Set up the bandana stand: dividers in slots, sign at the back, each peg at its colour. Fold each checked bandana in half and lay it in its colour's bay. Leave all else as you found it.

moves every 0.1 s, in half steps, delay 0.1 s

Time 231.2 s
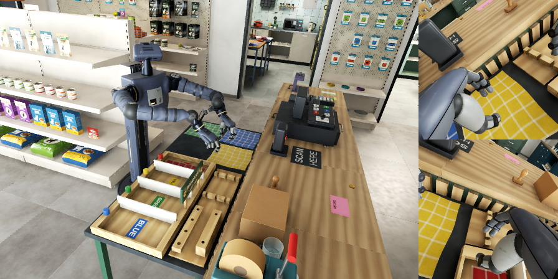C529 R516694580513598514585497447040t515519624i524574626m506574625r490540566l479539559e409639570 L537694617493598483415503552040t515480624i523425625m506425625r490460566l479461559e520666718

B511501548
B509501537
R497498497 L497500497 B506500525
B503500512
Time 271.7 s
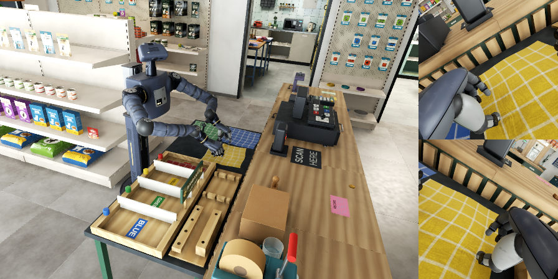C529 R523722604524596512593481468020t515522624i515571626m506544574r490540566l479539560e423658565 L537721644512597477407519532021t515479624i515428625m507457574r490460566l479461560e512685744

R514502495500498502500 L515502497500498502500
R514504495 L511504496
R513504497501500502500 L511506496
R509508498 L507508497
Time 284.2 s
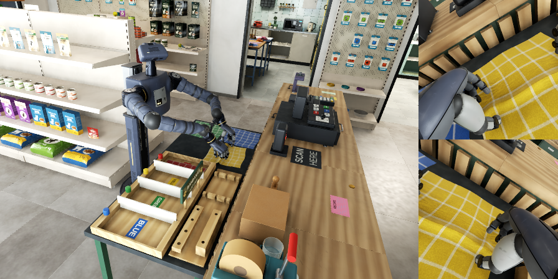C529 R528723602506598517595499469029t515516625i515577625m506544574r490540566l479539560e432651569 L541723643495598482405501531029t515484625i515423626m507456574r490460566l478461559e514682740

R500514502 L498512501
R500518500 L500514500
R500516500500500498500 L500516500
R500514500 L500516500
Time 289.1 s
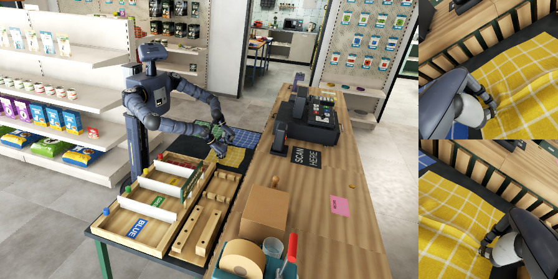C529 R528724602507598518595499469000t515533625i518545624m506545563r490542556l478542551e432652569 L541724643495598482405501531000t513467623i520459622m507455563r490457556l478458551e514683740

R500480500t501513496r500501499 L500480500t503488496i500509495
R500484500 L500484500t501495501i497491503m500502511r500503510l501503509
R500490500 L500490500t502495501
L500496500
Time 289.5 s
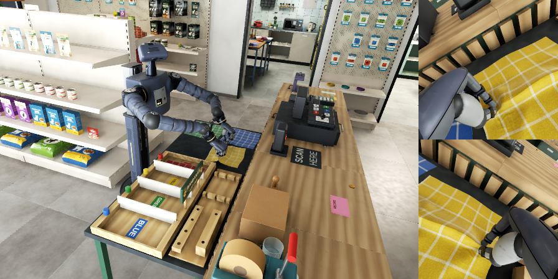C529 R528720602507598518595499469000t515533625i518545624m506545563r490543556l478542551e431650568 L541720643495598482405501531000t513465624i518454624m507457569r490459561l479461555e515681740

R500498500 Lt502493500
Lt501494500
Lt501491497i501508497r500500499l500499499
Lm500500497r500500497l501500497
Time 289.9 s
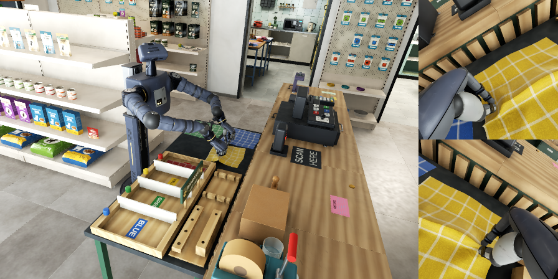C529 R528720602507598518595499469000t515533625i518545624m506545563r490543556l478542551e431650568 L541720643495598482405500531000t514460625i516448626m507457574r490460566l479461560e515681740

Lt501496498i501506498l501500497
Li501504499l501500498
Lt501501500i500495501m500501503r500500499
Lt501517503i500478504m499500520
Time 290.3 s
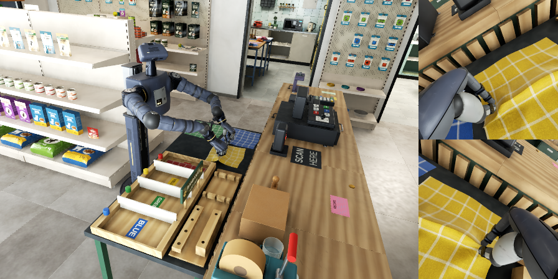C529 R528720602507598518595499469000t515533625i518545624m506545563r490543556l478542551e431650568 L541720643495598482405500531000t514460624i517449626m507457571r490460563l479461557e515681740

Lt500531503i502458502m498474546r500500501l500500501
Lt501541500i503454499m499451547r500500502l500500502
Lt501534497i506466496m501441531l500500503
Lt501524495i505483496m502460509r500500502l500500502
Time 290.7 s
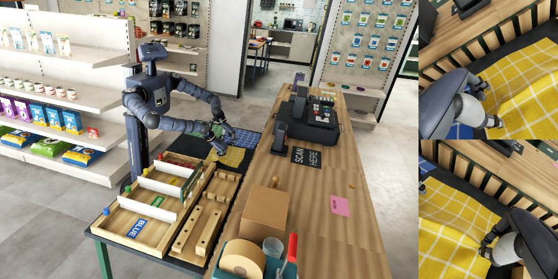C529 R528720602507598518595499469000t515533625i518545624m506545563r490543556l478542551e431650568 L541720643495598482405500531064t515495627i519407628m505424622r490460564l479461558e515681740

Lt500512497i504491497m501481500r500500502
Lm500493499
hold
hold
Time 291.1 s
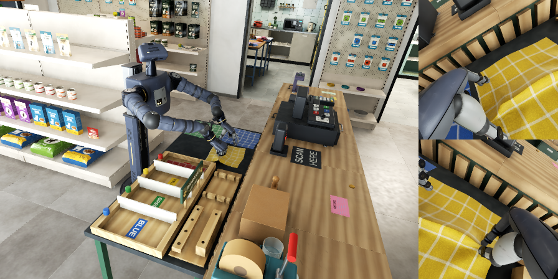C529 R528720602507598518595499469000t515533625i518545624m506545563r490543556l478542551e431650568 L541720643495598482405500531096t515512623i524399626m506394625r490460566l479461559e515681740

R500498500e500492500 L500498500t500496501i500501499m500505500
R500494500 L500496500t500488501i500509499m500513500
R500488500 L498494500t500487501i500508499m500513500
R498486501 L498494500t500488500i500506498m500511500
R498482500 L500492500t500495500i500502499
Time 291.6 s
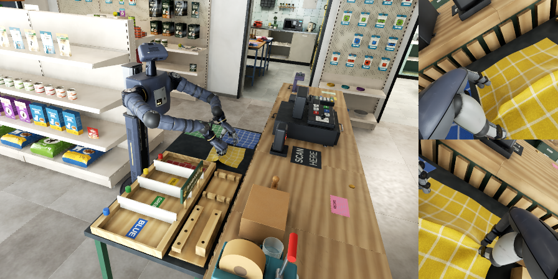C529 R528719602507598518595499469000t515533625i518545624m506545563r490543556l478542551e431648568 L541719643495598482405500531081t515502624i523407626m506405625r490460566l479461559e515681740

R500478500 L500490500t500496500i500503500
R500480500 L500492502t500499500
R500484500 L500492502
R500488500 L500494500
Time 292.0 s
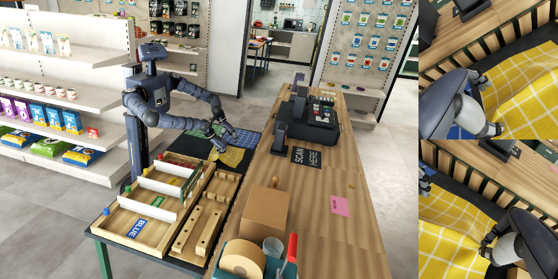C529 R528715602507598518595499469000t515533625i518545624m506545563r490543556l478542551e430646568 L541717643495598482405500531070t515496624i523410625m506411625r490460566l479461559e515680740

R500492500
L500498500
hold
hold
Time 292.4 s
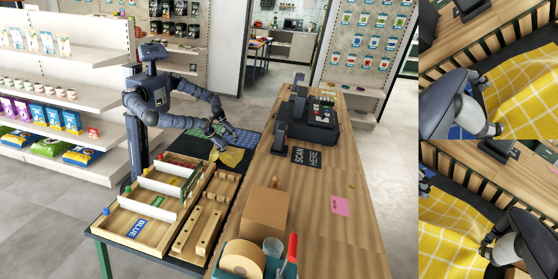C529 R528713602507598518595499469000t515533625i518545624m506545563r490543556l478542551e430646568 L541717643495598482405500531070t515496624i523411625m506411625r490460566l479461559e515680740

L500500500
hold
Lt500495500i500505500m500504500
L498504500500500498500i500506500m500505500
L498508500t500495500i500506500m500505500
L497514497499500496500t500495500i500505500m500505500e500500500
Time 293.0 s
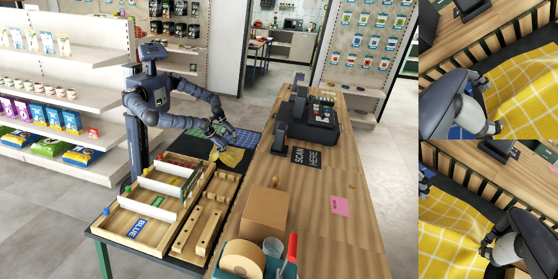C529 R528713602507598518595499469000t515533625i518545624m506545563r490543556l478542551e430646568 L541717643495598482405501531062t515492624i523416625m506415625r490460566l479461559e515680740

L497518495t500499500i500501500m500501500
L497522495497500495500t500493500i500503500m500503500r500500499l500500499
L495524495497502495500t500498500i500501500r500500499l500500501
L497524497499502496500t500493500i500504500m500504500l500500499
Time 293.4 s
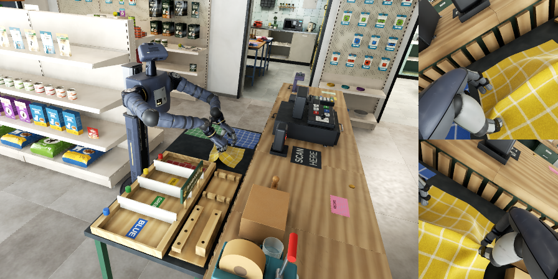C529 R528713602507598518595499469000t515533625i518545624m506545563r490543556l478542551e430646568 L540721642499598481405505531053t516487624i523419625m506418625r490460566l479461559e515681740

L499520498499500496500t499501500i501500500m500501500r500500501l500500501
L498516500
L500512500
L500508500t500501500i500499500
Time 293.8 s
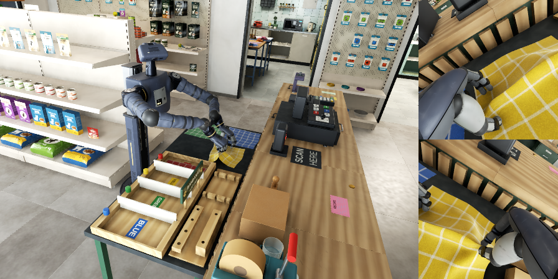C529 R528713602507598518595499469000t515533625i518545624m506545563r490543556l478542551e430646568 L540725641501598481405507531051t515486624i524420625m506420625r490460566l478461560e513683740

L500504500
hold
hold
Lt500496500i500504500m500504500
Lt500495500i500505500m500505500
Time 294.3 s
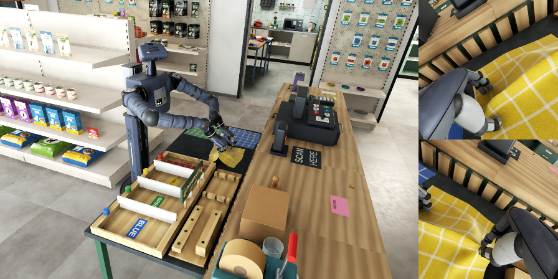C529 R528713602507598518595499469000t515533625i518545624m506545563r490543556l478542551e430646568 L540726641501598481405507531052t515487624i524420625m506420625r490460566l478461560e513684740

Lt500495500i500505500
Lt500496500i500505500m500505500
Lt500496500i500505500m500505500
Lt500496500i500505500m500505500
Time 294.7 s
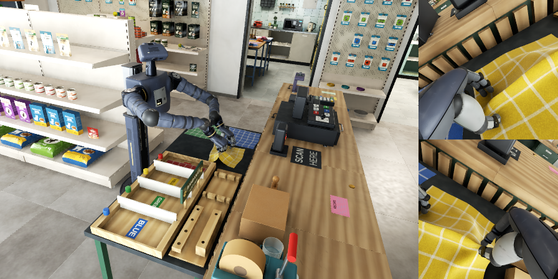C529 R528713602507598518595499469000t515533625i518545624m506545563r490543556l478542551e430646568 L540726641501598480405507531040t515481624i524426625m506426625r490460566l478461560e513684740

Lt500496500i500505500m500505500
Lt500496500i500504500m500505500
Lt500496500i500505500m500505500
Lt500496500i500505500m500505500
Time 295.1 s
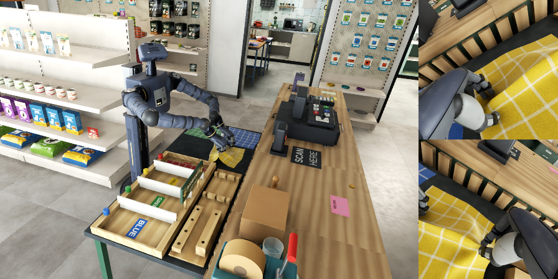C529 R528713602507598518595499469000t515533625i518545624m506545563r490543556l478542551e430646568 L540726641501598480405507531029t515476624i524432625m506433625r490460566l478461560e513684740

Lt500495500i500505500m500505500
Lt500495500i500505500m500505500
Lt500495500i500505500m500505500
Lt500495500i500505500m500505500
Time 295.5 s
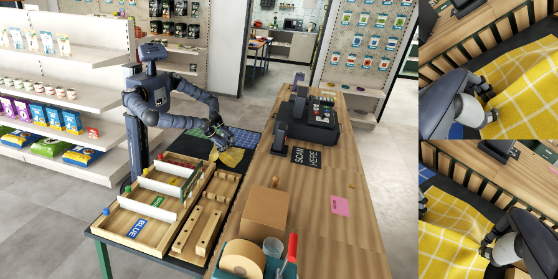C529 R528713602507598518595499469000t515533625i518545624m506545563r490543556l478542551e430646568 L540726641501598480405507531017t515471624i524438625m506439625r490460566l478461560e513684740

Lt500495500i500505500m500505500
Lt500495500i500505500m500505500
Lt500495500i500505500m500505500
Lt500495500i500505500m500505500
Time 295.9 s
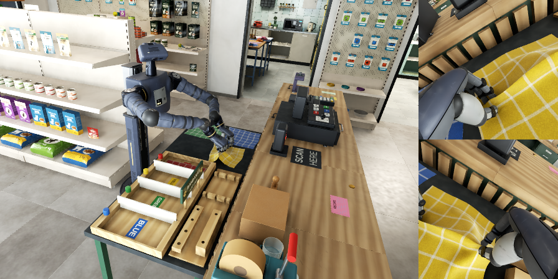C529 R528713602507598518595499469000t515533625i518545624m506545563r490543556l478542551e430646568 L540726641501598480405507531005t515465625i524445626m506445625r490460566l478461560e513684740

Lt500495500i499506500m500505500
Lt500494500i499506499m500505500
Lt499493500i499506499m500505500
Li500504499m500503499
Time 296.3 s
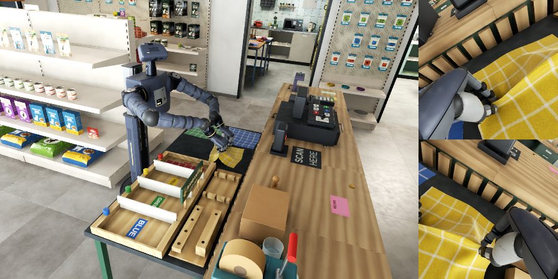C529 R528713602507598518595499469000t515533625i518545624m506545563r490543556l478542551e430646568 L540726641501598480405507531000t515463626i524449626m506449627r490460566l478461560e513684740

Lt501487496i498507498m500506497r500500499l501500499
Lt502478491i497510496m499511494r500500497l501500497
Lt503472488i495513494m499514492
R500498500 Lr500500497l501500497
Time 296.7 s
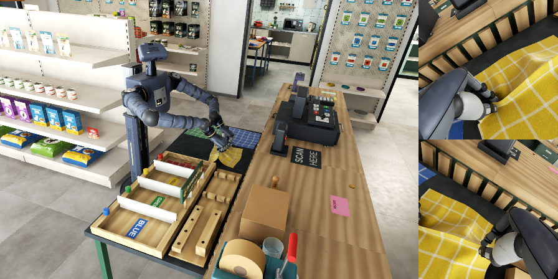C529 R528713602507598518595499469000t515533625i518545624m506545563r490543556l478542551e430646568 L540726641501598480405507531000t515462626i525450626m506450626r490460565l479461558e513684740

Lr500500497l501500497
Lr500500497
Lr500500497l500500498
Lm502511494r500500497l500500498
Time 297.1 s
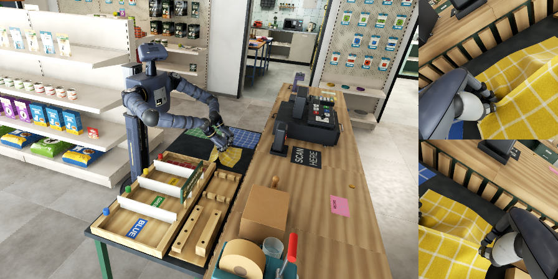C529 R528713602507598518595499469000t515533625i518545624m506545563r490543556l478542551e430646568 L540726641501598480405507531000t514461625i523449626m503451626r490460561l480461555e513684740

L500498502l500500498
Rt502514496i502491496 L500494502t503474489r500499498l500499498
R498496500t501513496i501492496 L500484502r500499498
R498492500 L502478500501500502500l500499499
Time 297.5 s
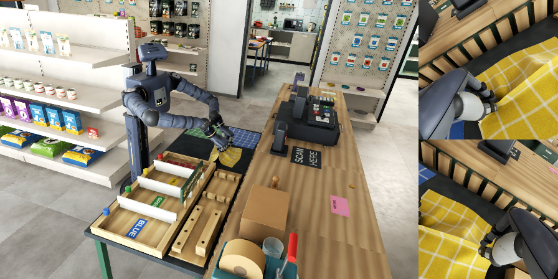C529 R528713602507598518595499469000t515532625i519545624m506545563r490543556l478542551e430646568 L540725641501598481405507531000t516461625i523449626m508451626r490460558l479460552e513684740

R498490500500502498500 L502472500r499499499l500499499
R500492500i502491496 L500468500
R500492500 L500466502500502502500r500499499l500499499
R500492500498500500500 L501466502r500499499l500499499
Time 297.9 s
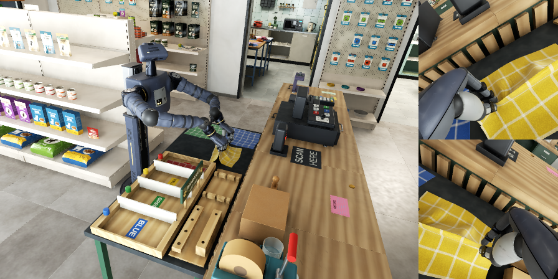C529 R528711602508598518595498468000t514534624i518547624m506545563r490543556l478542551e429645567 L540719641499598481405505531000t516461625i523449626m508451626r490459557l478459551e514681740

R498492500499500498500 L501466502r500498499
R498490500 L500466500501500502500e509478496
R498486500 L500466500
R498484500 L500464500
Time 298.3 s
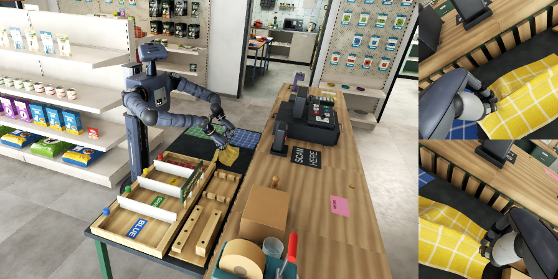C529 R528709602509598517595497468000t515534625i519547624m506545563r490543556l478542551e429644567 L540712642498598482405504532000t516461625i523449626m508451626r490457556l478458551e516678740

R500476500e496484499 L498462501502500500500
R500468500502502500500e494478499 L498458500
R498462500e494478499 L498458500503500503500
R496460499502500500500e494480499 L498458500
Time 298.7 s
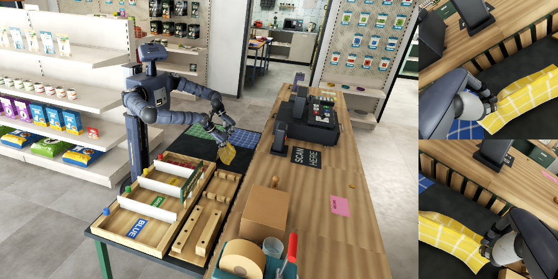C529 R527704602509598518594497467000t515534625i519547624m506545563r490543556l478542551e428641567 L540703642497598482405503532000t516461625i523449626m508451626r490457556l478458551e517674738

R499456498504498501500 L498456500504500501500
R498456500 L498456500
R498456500504500501500 L499456498502500500500
R498458500 L498458500504500501500
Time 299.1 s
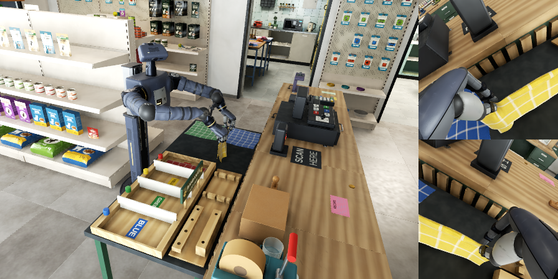C529 R527694602508598520595498468000t515534625i519547624m506545563r490543556l478542551e427637566 L539694642496599485405501532000t516461625i523449626m508451626r490457556l478458551e519669736

R500460498502500500500 L500460500
R498466500501500502500 L500466500502500500500
R498476500 L500476500
R500484500 L498484500
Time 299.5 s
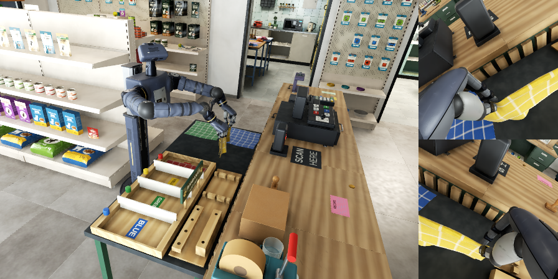C529 R527687601507597522595500468000t515534625i519547624m506545563r490543556l478542551e426635566 L539687642496599487405500532000t516461625i523449626m508451626r490457556l478458551e520665734

hold
L500498500
R500500500
hold
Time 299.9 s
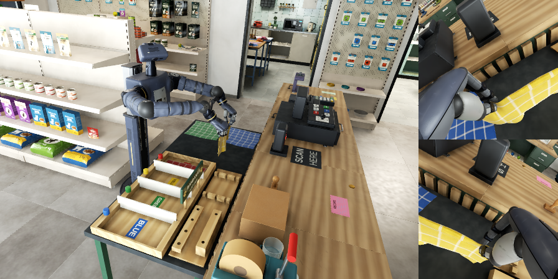C529 R527685601507597522595500468000t515534625i519547624m506545563r490543556l478542551e426634567 L539685642496599487405500532000t516461625i523449626m508451626r490457556l478458551e520664733

hold
hold
hold
hold
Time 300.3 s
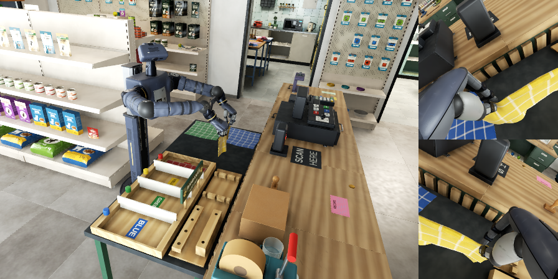C529 R527685601507597522595500468000t515534625i519547624m506545563r490543556l478542551e426634567 L539685642496599487405500532000t516461625i523449626m508451626r490457556l478458551e520664733

hold
hold
hold
hold
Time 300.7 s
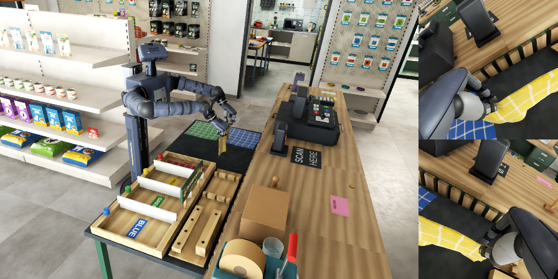C529 R527685601507597522595500468000t515534625i519547624m506545563r490543556l478542551e426634567 L539685642496599487405500532000t516461625i523449626m508451626r490457556l478458551e520664733

hold
hold
R500498502502502499500 L502498500502504500500
R497496505502506499500 L506494501502506500500
R496492509502512499500 L514490503502510500500
